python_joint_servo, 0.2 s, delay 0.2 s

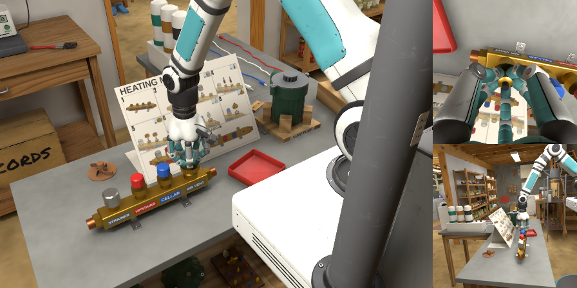R joints -12 38 112 0 30 -35, 533 106 123, 0 0 -100, 68 73 0, 18, tips 0 -16 145, 16 -4 146, 11 13 147, -9 15 146, -16 -4 147. Torso joints 783. Base. Camera -226 469 783, 70 -41 -59, -53 -85 -4
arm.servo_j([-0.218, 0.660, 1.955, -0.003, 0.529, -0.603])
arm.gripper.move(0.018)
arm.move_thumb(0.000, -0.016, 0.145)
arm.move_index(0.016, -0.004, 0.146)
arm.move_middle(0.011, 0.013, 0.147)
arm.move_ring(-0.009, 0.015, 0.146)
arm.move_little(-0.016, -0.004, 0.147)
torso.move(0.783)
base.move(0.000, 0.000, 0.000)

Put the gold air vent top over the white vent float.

arm.servo_j([-0.217, 0.663, 1.955, 0.003, 0.524, 0.258])
arm.gripper.move(0.003)
arm.move_thumb(0.000, -0.002, 0.137)
arm.move_index(-0.006, 0.004, 0.131)
arm.move_middle(-0.006, -0.005, 0.131)
arm.move_ring(0.003, -0.007, 0.131)
arm.move_little(0.008, 0.007, 0.131)
